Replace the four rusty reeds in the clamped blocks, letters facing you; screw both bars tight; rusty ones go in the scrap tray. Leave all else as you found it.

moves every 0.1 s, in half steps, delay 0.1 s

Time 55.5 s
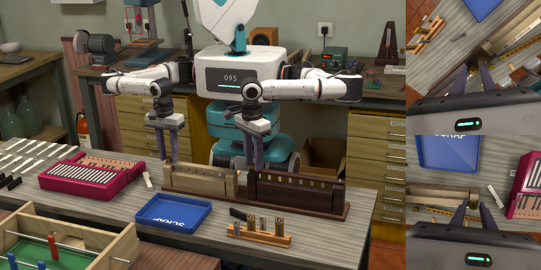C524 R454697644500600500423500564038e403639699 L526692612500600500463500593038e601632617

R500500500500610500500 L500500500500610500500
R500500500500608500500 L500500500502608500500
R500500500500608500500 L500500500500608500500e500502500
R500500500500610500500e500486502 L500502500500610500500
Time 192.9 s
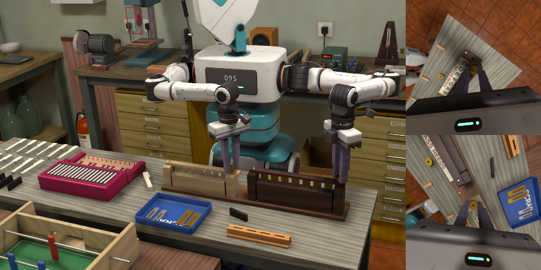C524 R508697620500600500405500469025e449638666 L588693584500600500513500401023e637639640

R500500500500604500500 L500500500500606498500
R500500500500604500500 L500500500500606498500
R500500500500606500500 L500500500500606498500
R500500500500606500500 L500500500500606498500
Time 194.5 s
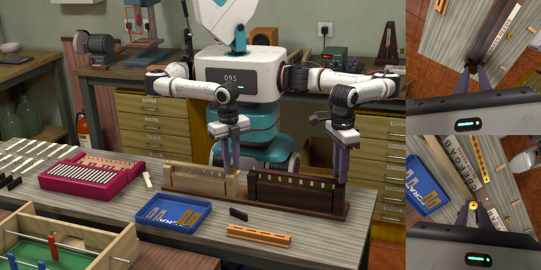C524 R508697620500600500597500525025e449633667 L589693584500600500498500600023e637640640

R500500500500612500500 L500500500500608500500
R500500500500602500500 L500502500500610500500
R500500500500564500500 L500502500500612500500
L500500500500606500500
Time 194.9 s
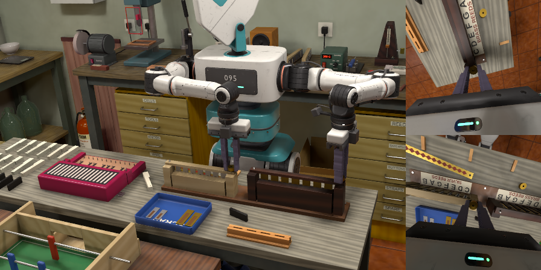C524 R508697620500600500588500453025e449631667 L589693584500600500570500572025e637640640

R500500498 L500500500500568500500
hold
R500500498500506500500
hold
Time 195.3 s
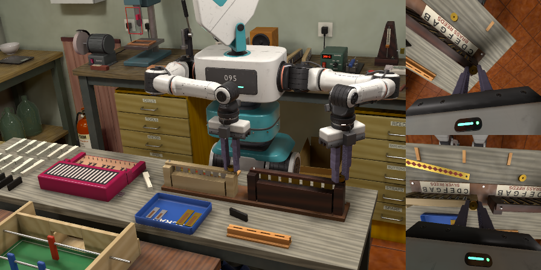C524 R508697620500600500586500450024e449631667 L588693584500600500592500538024e637640640

hold
R500500498500548500500 L500500500500542500500
R500500498500592500500 L500500500500586498500
R500500500500606500500 L500500500500604498500e500494502
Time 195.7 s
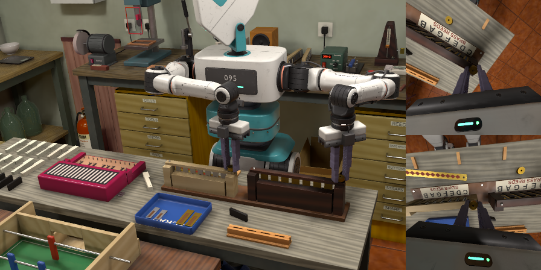C524 R508697620500600500565500424026e449630667 L589693584500600500599500510025e637640640

R500500500500600500500 L500500500500602500500
R500500500500562500500 L500500500500564500500
R500500500500524500500 L500500500500524500500
hold
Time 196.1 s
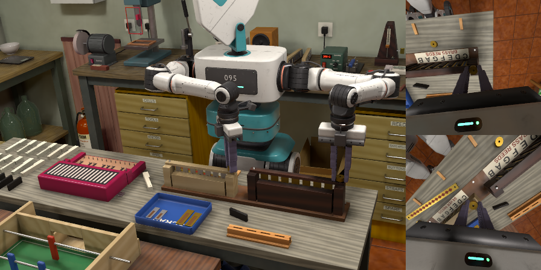C524 R508697620500600500526500403024e449629667 L589693584500600500592500462024e637640640

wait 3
R500502500
hold
hold
R500502500500504500516 L500500500500498500517
hold
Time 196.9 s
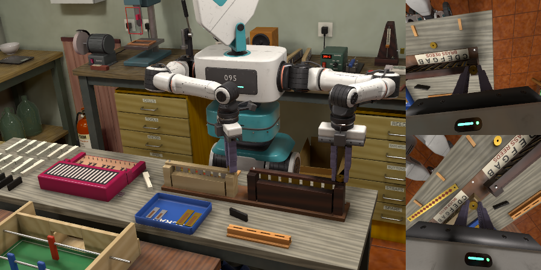C524 R508697620500600500524500403024e449629667 L589693584500600500592500462024e637640640

hold
hold
hold
hold
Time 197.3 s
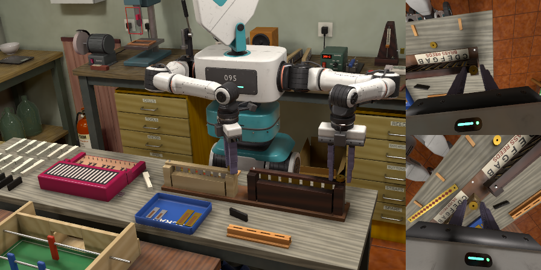C524 R508698620500600500523500403040e449629667 L588693584500600500593500462041e637640640

R500492500 L500492500
R500476500 L500478500
R498468507500496500500 L501470504500494500500
R495472520500492500500 L502472514500482500500
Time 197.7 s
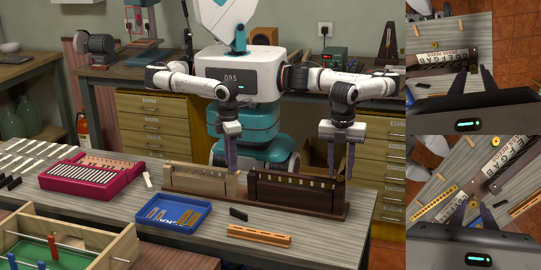C524 R508693621500600500524500403040e449627668 L589689584500600500593500464041e636639640

R490480542500484500500 L502480531500462500500
R484490568500472500500 L503490551500438500500
R477500586500462500500 L502498565500420500500
R466504591502458500500e433510528 L502502572500408500500
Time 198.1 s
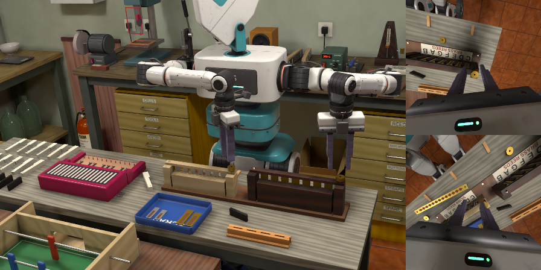C524 R504691634500600499543499410040e439625672 L589686594500600500600500507041e641640645

R449512583502456501500 L497506569500404502500
R428524566502456501500 L486514559500404502500
R416532552502456500500 L473526546502404501500
R411536546502456500500 L458538536502404501500
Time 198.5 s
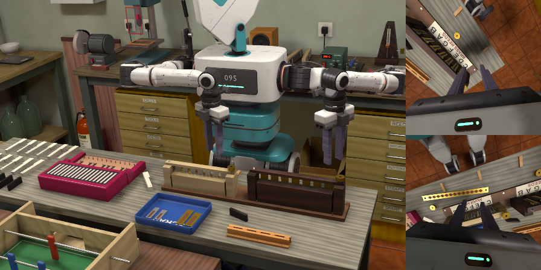C524 R490695650501600499570499429040e421629681 L586689607500600499569500572041e645643650

R410536542502458501500 L450544529502402501500
R411534539502458501500 L447548526500400502500
R411534539500458502500 L444550525500400502500e482494478
R411536541500458502500 L442550525500400502500e478492471
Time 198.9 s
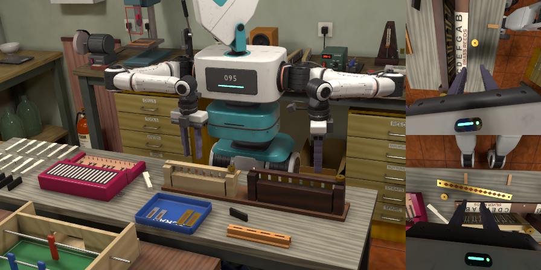C524 R470703659500600500589499455040e405636697 L575700614501600500502500600041e641642646

R411534541500460502500 L444546525500402502500e476492469
R415534538502460500500 L447546526500404502500e473496468
R428528533502466500500 L454538522499418502500e476504471
R450520523500476502500 L469528514500442502500e482504480
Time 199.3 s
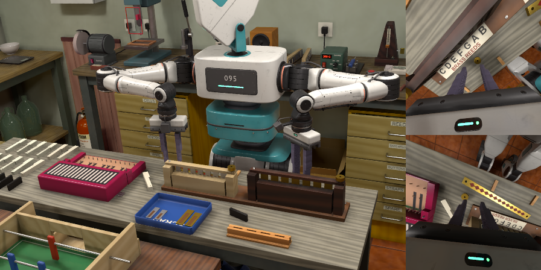C524 R451710667501600500598499483040e395642717 L563710619500600500437500578041e635642638

R472510513500486502500 L483516506500468502500
L494506501500486500500
hold
hold
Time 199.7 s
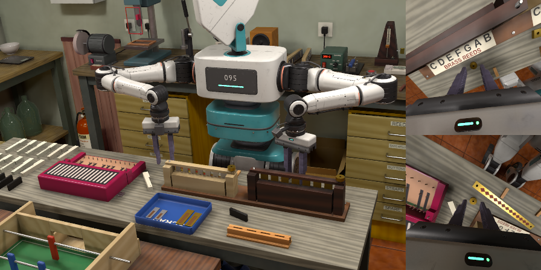C524 R448712669500600500599500489040e394642721 L561712620500600500426500567041e634641636

hold
hold
R500510498 L500510500
R500524498 L500522500
R500538500 L500536500
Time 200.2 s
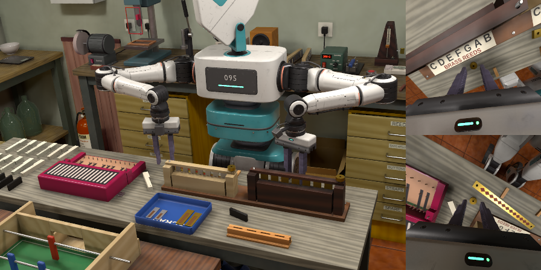C524 R448713669500600501599500489040e394643720 L561713620500600500426500567041e634642636

R500544500 L500546502
R500538500 L500540502
R500528500 L500526500
R500514500 L500514500
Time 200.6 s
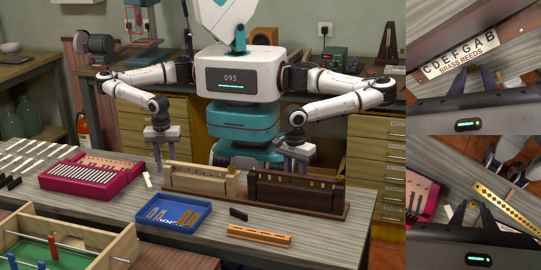C524 R448722669500600501599500489040e394647720 L561722620500600500426500567041e633644636

L500504500
hold
R500500500498500500460 L500498500500500502460
L500500500
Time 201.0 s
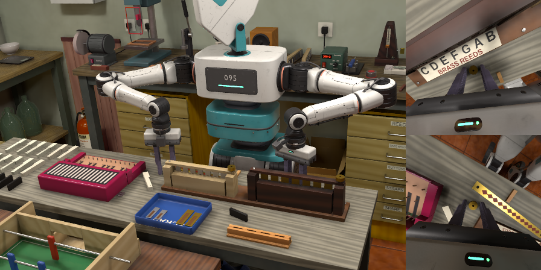C524 R448723669500600500599500489040e394647720 L561723620500600500426500567041e634644636

hold
hold
hold
hold
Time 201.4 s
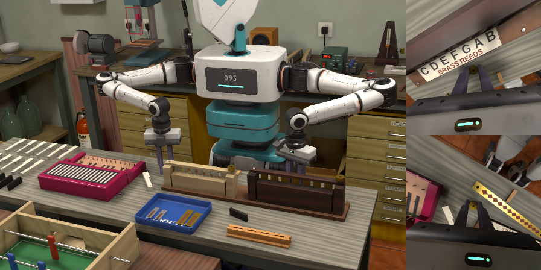C524 R448723669500600500599500489025e394647720 L561723620500600500426499567025e634645636

hold
hold
R500484500 L498484500
R500470500500492500500 L494464501500492498500
R507460496502460500500 L478440510500464498500
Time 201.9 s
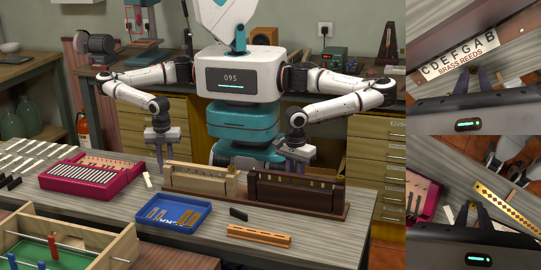C524 R448720669500600500600500491025e394646720 L560719620500600500424500565025e633644636

R515456492502426500500 L457422519500434500500
R518454491500410500500e507472480 L450416523500420500500e459460467
R518452491500404500500e506468482 L448414524500418500500
R518452491500402500500 L448412524500418502500
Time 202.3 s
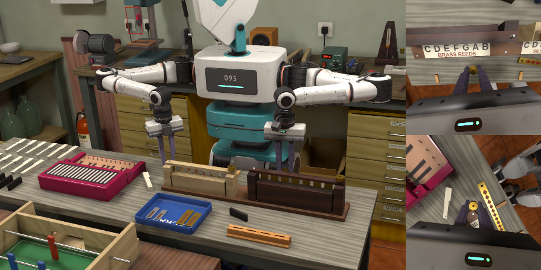C524 R451709667500600500585500553025e395641716 L550701625500600499401500515025e625636629

R518452491500402500500 L447416520502416501500
R518452491500402500500 L442428498502410501500
R518454491500402500500 L435440473500408500500
R516456490502404500500 L433458449500412500500e431460479
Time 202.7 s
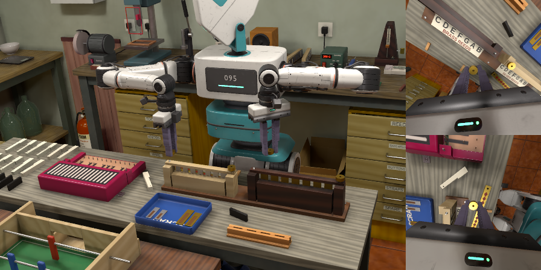C524 R456699665500600500526500597025e397637711 L537684624500600500413500451025e611626623

R514458488502406500500 L437476433500420500500e440472482
R510464483500408500500 L455488444499440502500e456484489
R506470476500408500500 L472494462499462502500e474490494
R503474470500408500500 L487496481498482500500
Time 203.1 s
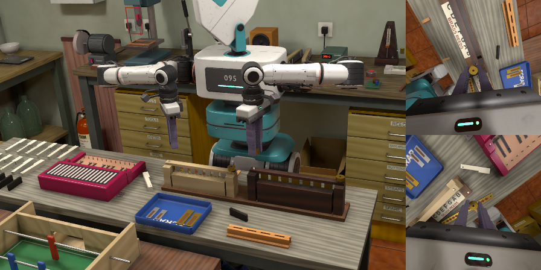C524 R458691661500600500456500590025e400635707 L526681613500600501445501417025e601621620

R497480466500408500500e510496481
R491486459500406500500
R488488454500404500500
R488490454500406500500
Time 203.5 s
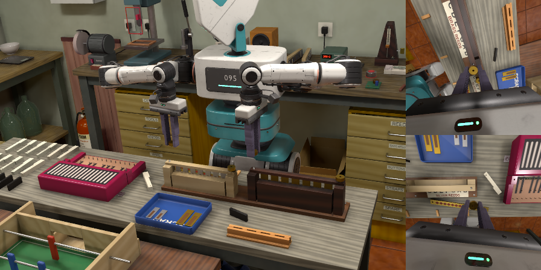C524 R457687652500600501408500539025e402635701 L526680612500600500447500416025e600621620

R489492455498412500500
R490494468498434500500
R495496479498458500500
R497498488498478500500
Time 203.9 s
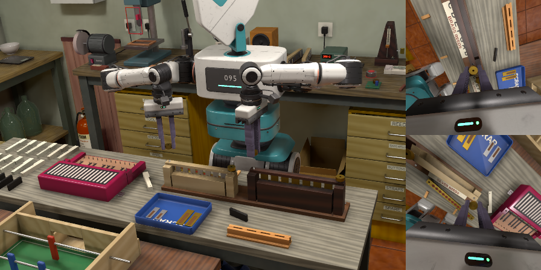C524 R455686645500600500401500489025e405636698 L526680612500600500446500416025e600621620

hold
hold
hold
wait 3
R500512500 L500514500
